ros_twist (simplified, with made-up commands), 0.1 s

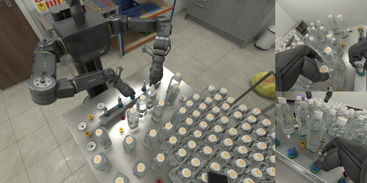R 449 56 119, -5 47 -88, 100 9 0, 8, tips 13 25 105, 13 52 105, 6 37 53, -9 36 47, -18 35 43. L 524 121 249, -10 -10 -99, -75 67 0, 21, tips 13 -16 105, 13 -63 106, 5 -36 62, -8 -34 55, -18 -33 50. Base. Camera 831 -242 823, -43 38 -82, 64 77 3

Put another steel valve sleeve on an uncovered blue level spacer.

right_twist: {linear: {x: 0.000, y: 0.000, z: 0.000}, angular: {x: 0.00, y: 0.00, z: 0.00}}
right_gripper: {position: 0.000}
right_thumb: {thumb_x: 0.000, thumb_y: 0.000, thumb_z: 0.000}
right_index: {index_x: 0.000, index_y: 0.000, index_z: 0.000}
right_middle: {middle_x: 0.000, middle_y: 0.000, middle_z: 0.000}
right_ring: {ring_x: 0.000, ring_y: 0.000, ring_z: 0.000}
right_little: {little_x: 0.000, little_y: 0.000, little_z: 0.000}
left_twist: {linear: {x: 0.000, y: 0.000, z: 0.000}, angular: {x: 0.00, y: 0.00, z: 0.00}}
left_gripper: {position: 0.021}
left_thumb: {thumb_x: 0.000, thumb_y: 0.000, thumb_z: 0.000}
left_index: {index_x: 0.000, index_y: 0.000, index_z: 0.000}
left_middle: {middle_x: 0.000, middle_y: 0.000, middle_z: 0.000}
left_ring: {ring_x: 0.000, ring_y: 0.000, ring_z: 0.000}
left_little: {little_x: 0.000, little_y: 0.000, little_z: 0.000}
cmd_vel: {linear: {x: 0.000, y: 0.000}, angular: {z: 0.00}}
